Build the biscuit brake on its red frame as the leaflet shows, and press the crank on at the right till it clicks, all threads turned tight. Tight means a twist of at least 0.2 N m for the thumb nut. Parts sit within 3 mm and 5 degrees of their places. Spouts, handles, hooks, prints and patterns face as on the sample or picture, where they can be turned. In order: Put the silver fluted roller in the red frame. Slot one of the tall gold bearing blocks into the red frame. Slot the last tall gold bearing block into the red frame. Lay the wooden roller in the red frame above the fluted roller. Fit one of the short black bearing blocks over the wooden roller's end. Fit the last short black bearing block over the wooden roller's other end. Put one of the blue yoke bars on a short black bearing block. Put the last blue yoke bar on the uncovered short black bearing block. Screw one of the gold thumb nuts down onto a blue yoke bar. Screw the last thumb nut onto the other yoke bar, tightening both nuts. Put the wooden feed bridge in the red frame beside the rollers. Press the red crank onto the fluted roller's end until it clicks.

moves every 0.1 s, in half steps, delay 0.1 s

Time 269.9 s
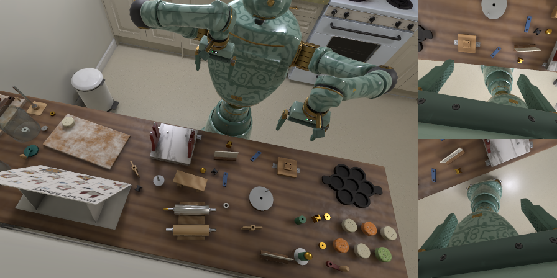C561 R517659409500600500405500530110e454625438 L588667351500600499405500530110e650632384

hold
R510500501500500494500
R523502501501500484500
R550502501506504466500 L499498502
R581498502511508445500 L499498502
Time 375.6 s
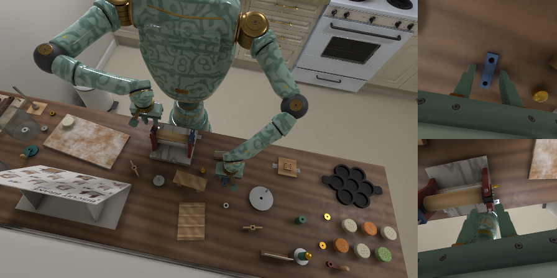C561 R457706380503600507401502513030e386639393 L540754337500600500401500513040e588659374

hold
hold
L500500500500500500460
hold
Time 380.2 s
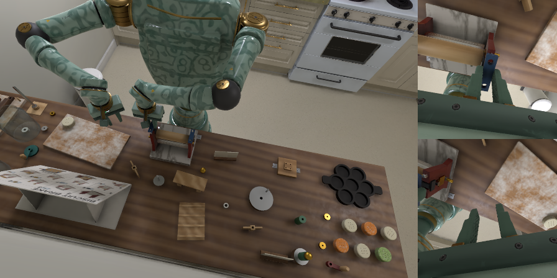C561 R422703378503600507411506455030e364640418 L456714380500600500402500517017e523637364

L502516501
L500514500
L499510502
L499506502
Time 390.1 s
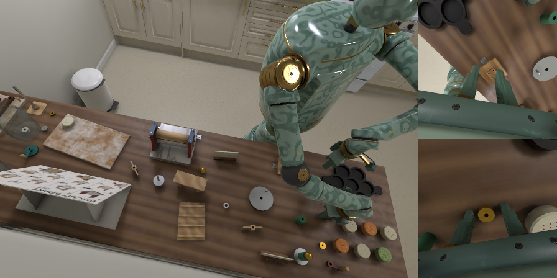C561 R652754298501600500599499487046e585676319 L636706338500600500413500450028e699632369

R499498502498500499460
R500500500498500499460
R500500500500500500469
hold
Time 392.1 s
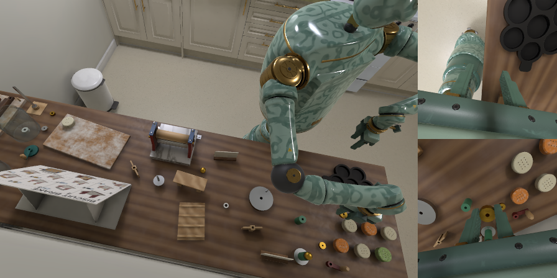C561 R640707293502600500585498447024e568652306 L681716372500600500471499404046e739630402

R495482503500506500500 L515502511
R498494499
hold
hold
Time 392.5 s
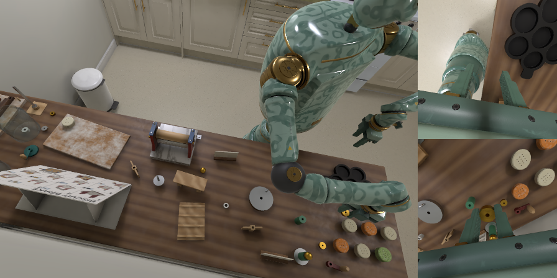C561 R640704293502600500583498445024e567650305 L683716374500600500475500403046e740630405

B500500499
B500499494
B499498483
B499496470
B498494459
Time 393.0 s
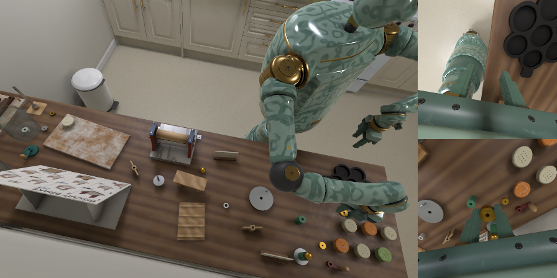C561 R637704293501600499582499443024e564650306 L682716372500600500472500404046e739630402

B498493449
B498493440
B497492433
B497491428
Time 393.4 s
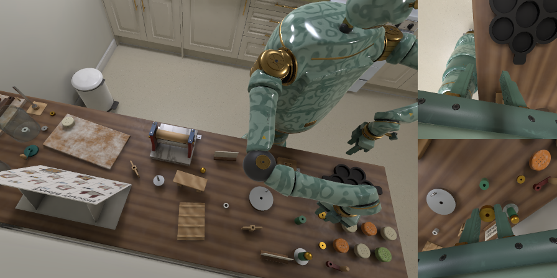C561 R614704290501600499573498431024e545650315 L670716362500600500458500409046e732630382

B497490425
B497490424
B496490425
B497491429
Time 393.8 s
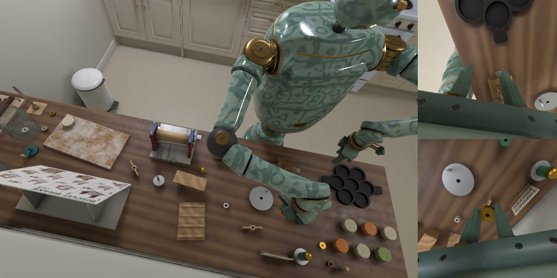C561 R580705293501600499555498417024e518650333 L652716350500600500439500421046e716630356

B497491435
B497492442
B498494451
B499495461
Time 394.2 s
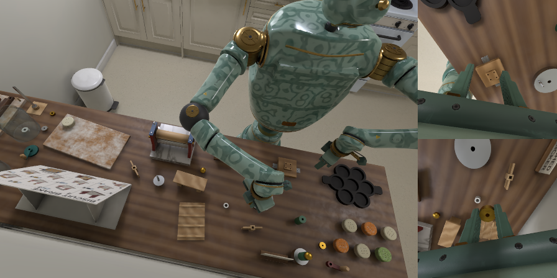C561 R552705302501600499538498407024e499650353 L633716344500600500424500435046e698630337

B499496473
L502500501 B499498485
B500499493
B501499490
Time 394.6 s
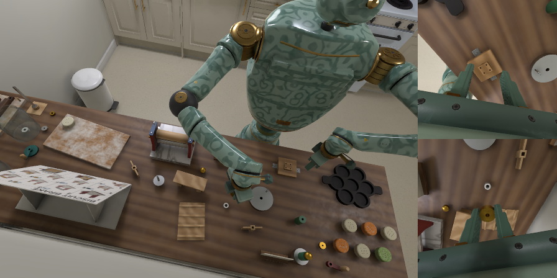C561 R539705308501600499529498404024e491650364 L624716342500600500418500442046e688630329

B501498479
B502496466
B503494454
B503493445
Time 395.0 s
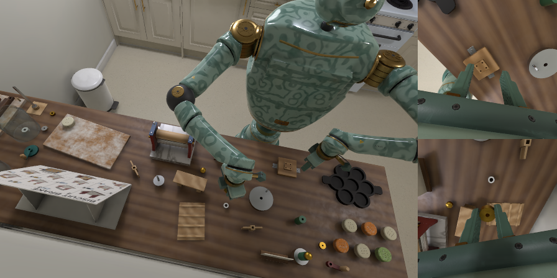C561 R530704313501600499521498402024e485650374 L617716340500600500414500449046e677630320

B503492437
B503491431
B503490427
B504490425
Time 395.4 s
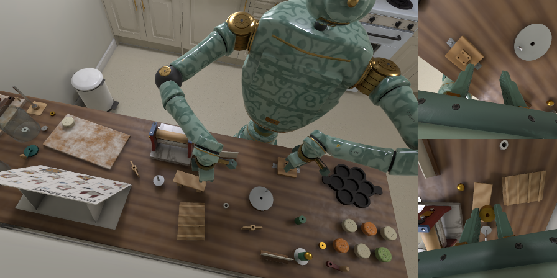C561 R509704326501600498504498400024e476650392 L599716338500600500407500464046e658630310

B504490425
B504490426
B503491431
B503492436
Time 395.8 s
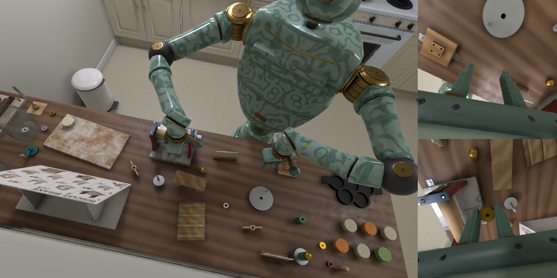C561 R482705352500600498479498402024e467650428 L573716341500600500401500489046e619630298

B503493445
B502494454
B502495464
B501497476
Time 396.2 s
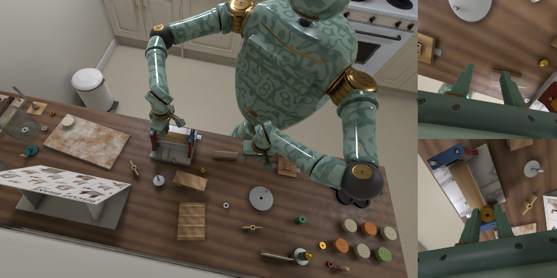C561 R471705370500600498465498406024e467650444 L559716345500600500400500504046e602630296

B501499489
hold
hold
hold
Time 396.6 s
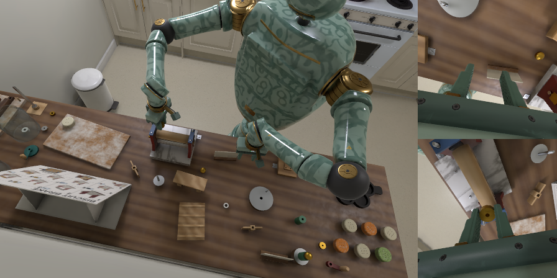C561 R468704376500600498461498408024e467650449 L554716347500600500400500508046e595630296

hold
L511502491500498500500
L526506477500496500500
L547510456500494500500
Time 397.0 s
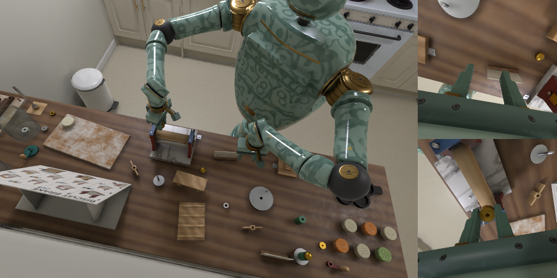C561 R468705376500600498461498408024e467650449 L555717346500600500400500508046e597630296

L565514438500492500500
L573516430500490500500e631520483
L577516425500490500500e643528497
L577518425500490500500e645526511
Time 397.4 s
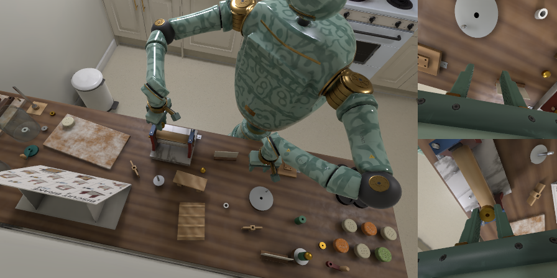C561 R468704375500600498461498408024e467650449 L568719334500600500400500502046e618633292

L578516423498488499500e637522525
L578516423498488499500e623512535
L578514423498490499500
L578514423498490499500
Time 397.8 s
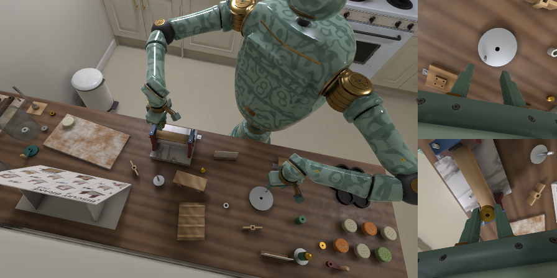C561 R468704375500600498461498408024e467650449 L586723317499600500400500493046e649638297

L577514425498488499500
L577514425500488500500
L578514423500490500500
L578512421498490499500
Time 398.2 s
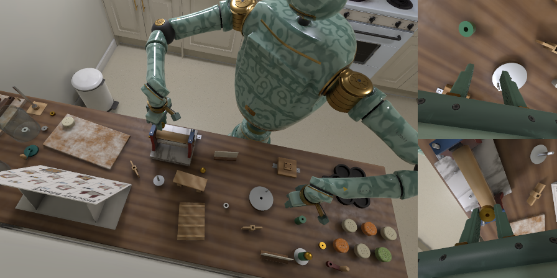C561 R468705376500600498461498408024e467650449 L603727301499600500401499485046e667637308

L578512421498490499500e534504533
L578514423498490499500e526506525
L576516423498490499500e514504515
L575518426501490498500e505502506
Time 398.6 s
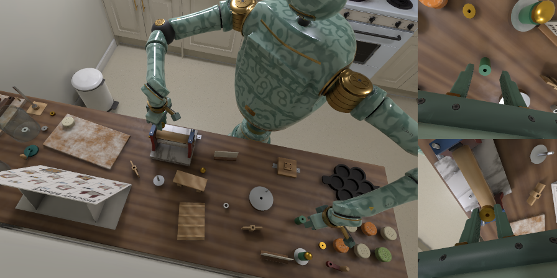C561 R468704376500600498461498408024e467650449 L623730281499600500403499476046e676637315

L568520435501490498500
L548522452498492499500
L527520473
L512512489498498499500
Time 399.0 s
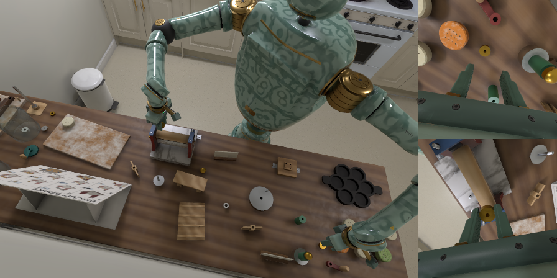C561 R468704375500600498461498408024e467650449 L636734270500600501405500470046e675638314

hold
hold
hold
L500500500
L500506500500502500500
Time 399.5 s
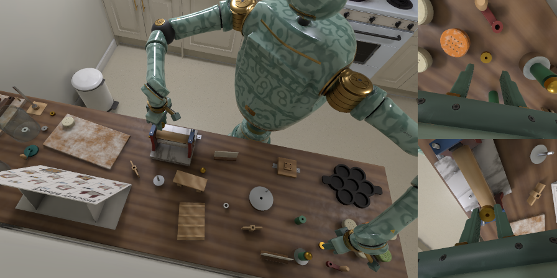C561 R468704375500600498461498408024e467650449 L637736268500600500405500469046e674638314

L502518501500504500500
L504538501500506500500
L506558502498508499500
L504566501498506499500
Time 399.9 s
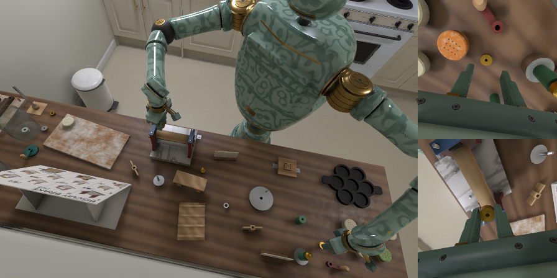C561 R468704376500600498461498408024e467650449 L637740268500600500404500472046e672638311

L502556501e460514473
L502542501e471518485
L502528501e483514493
L501516502e492510498
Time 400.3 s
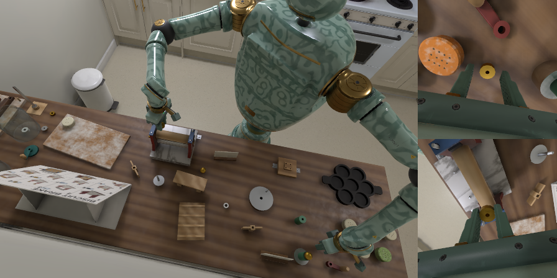C561 R468705375500600498461498408024e467650449 L638753268500600499403500475046e664641305

hold
L500500500
hold
hold
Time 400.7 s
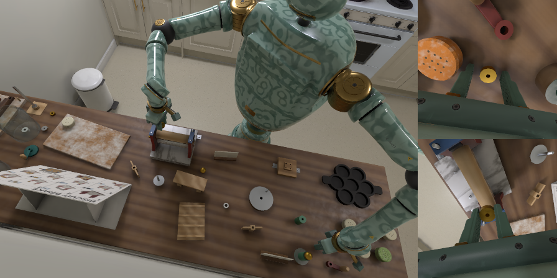C561 R468704375500600498461498408024e467650449 L638755268500600499403500475046e662642305

L500500500500500500460
L500500500500500500460
L499498502500500500460
hold
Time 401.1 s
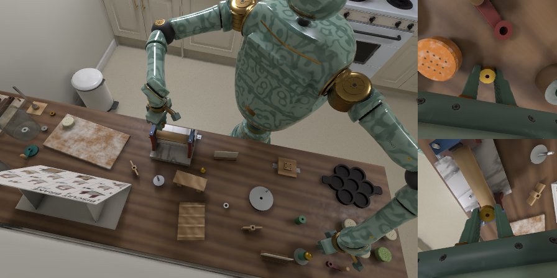C561 R468704375500600498461498408024e467650449 L638755268500600499403500475024e662642305

hold
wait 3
R493502510500492500500 L502492501
R482506519502482501500 L502482501
R467510534502468501500 L500468500
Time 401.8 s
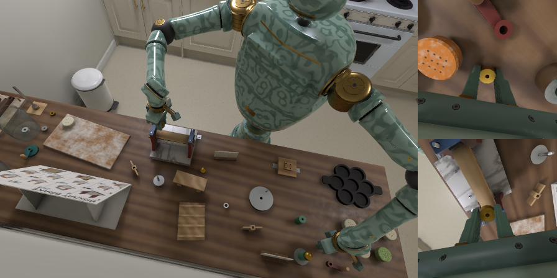C561 R467705376500600498463499407024e467650450 L638755268500600499403500475024e663642305

R458512544502460501500 L500460500
R465514540502466501500 L499466502
R478512525502478501500 L499480502
R491508510502488501500 L499490498
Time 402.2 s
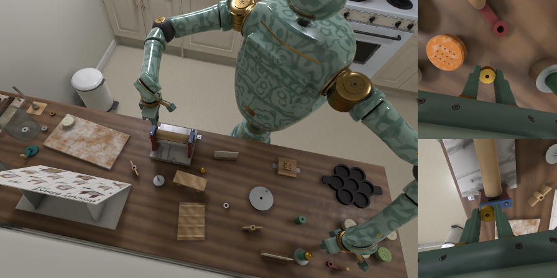C561 R460707384499600500487499401024e467653456 L638747269500600499403500475024e667639308

R498502501500496500500
hold
L501500502
hold
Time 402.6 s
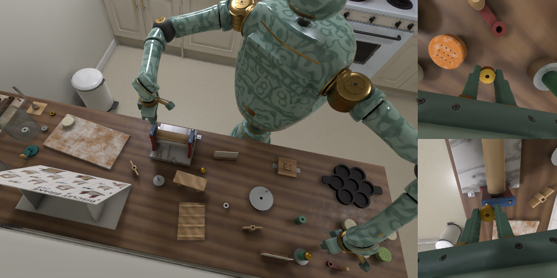C561 R458709385499600500492500400024e467653457 L638746268500600499403500475024e668638308

R499508502498500499500
R499518504496500499500
R499522504
R499520502
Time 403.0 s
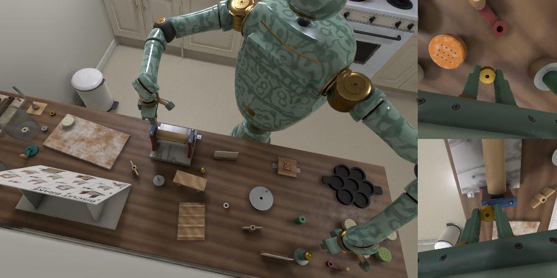C561 R458711385500600499492499400024e467655458 L638747268500600499403500475024e668638308

R500516500
R502514501
R502508501
hold
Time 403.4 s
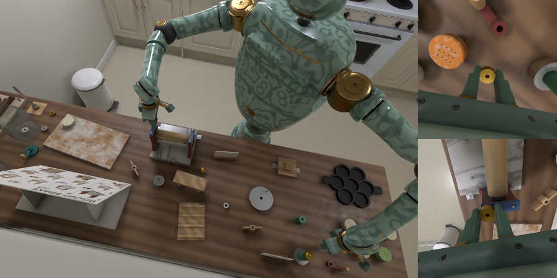C561 R458715385500600498492498400024e468657458 L638746268500600499403500475024e668638308

hold
R502500501500542500500
R502500501500584500500
R502500501500598500500
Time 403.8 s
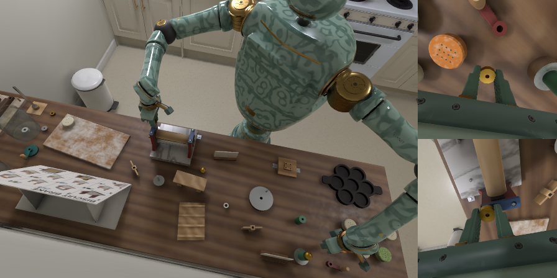C561 R458715385500600498471498404024e468656458 L638746268500600499403500475024e668638308

R502500501498600499500
R502500501498600499500
R502500501500600500500
R501500502500600500500
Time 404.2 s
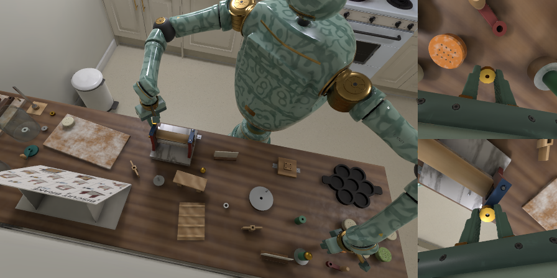C561 R458715385500600498413499451024e467654458 L638746268500600499403500475024e668638308

R501500502500600500500
R501500502500600500500
R501500502498600499500
R503500503498600499500
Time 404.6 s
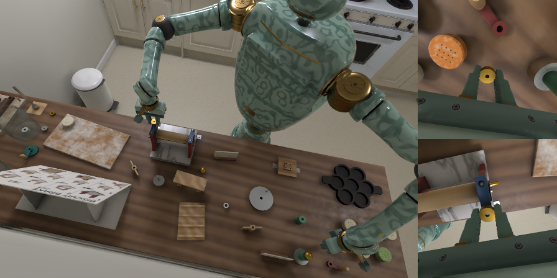C561 R458715385500600498403500524024e466652458 L638746268500600499403500475024e668638308

R504500501500600500500
R504500501501600498500
R504500501498600499500
R504500501498600499500
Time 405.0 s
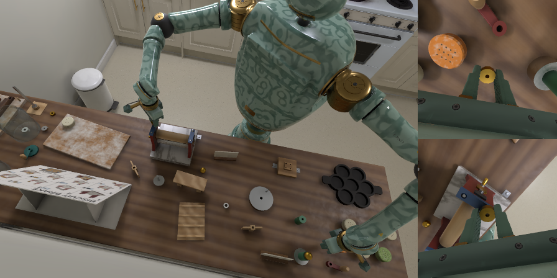C561 R457715385499600498447501585024e466649457 L638746268500600499403500475024e668638308

R504500501499600498500
R504500501499600498500
R504500501498600499500
R504500501498598499500
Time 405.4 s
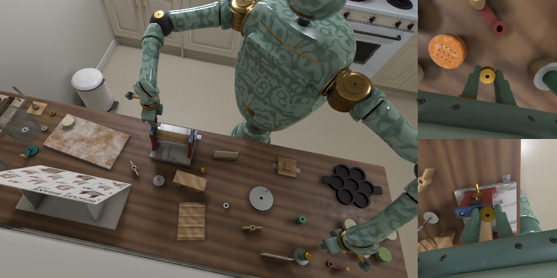C561 R458715385499600499520501598024e465646457 L638746268500600499403500475024e668638308

R504500501498594499510
R504500499498562499509
R502498499498526499500
R500498500
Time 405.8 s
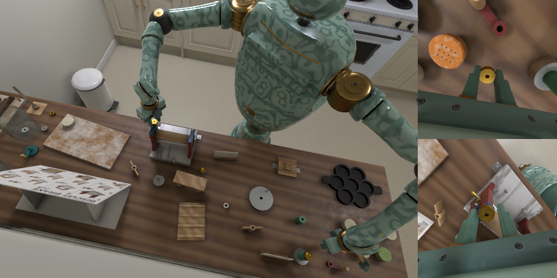C561 R458715385500600499569501573033e465644457 L638746268500600499403500475024e668638308

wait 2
R499498502500500500500
hold
R500500500
hold
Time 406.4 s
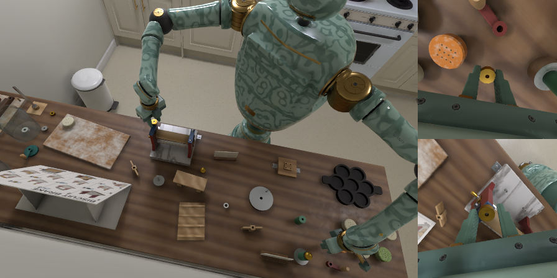C561 R458715385500600498570501572033e465644457 L638746268500600499403500475024e668638308

hold
hold
R500498500500454500500
R500498500500408500500
R501500502500394500500
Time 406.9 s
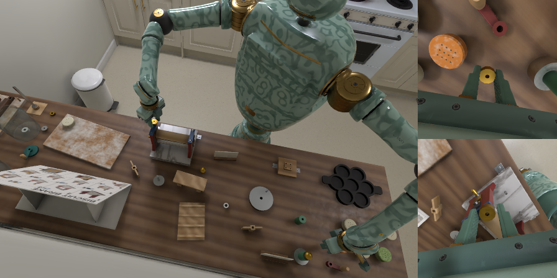C561 R458715385500600498551502586033e465645457 L638746268500600499403500475024e668638308

R501500502502392501500
R500500500502392501500
R500500500500392500500
R500500500500392500500
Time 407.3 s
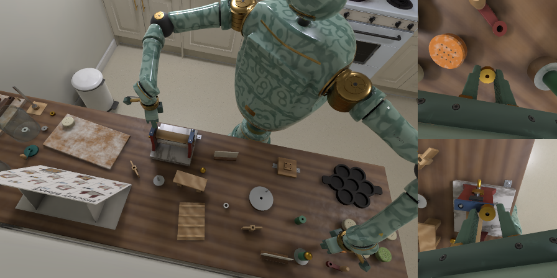C561 R458715385500600499472501596033e466648457 L638746268500600499403500475024e668638308

R499500502500392500500
R502500501500390500500
R502500501499392502500
R500498500500392500500
